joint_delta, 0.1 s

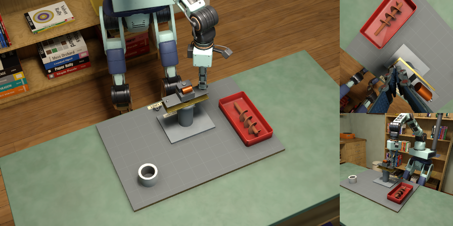R joints 1 51 30 63 -24 71 135, 640 158 198, 0 1 -100, 95 -31 0, 3. Torso joints 383. Base. Camera 1741 -119 1388, -64 9 -77, 18 98 -3

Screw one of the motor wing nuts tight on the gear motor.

R497498491499508497535497 B500500500
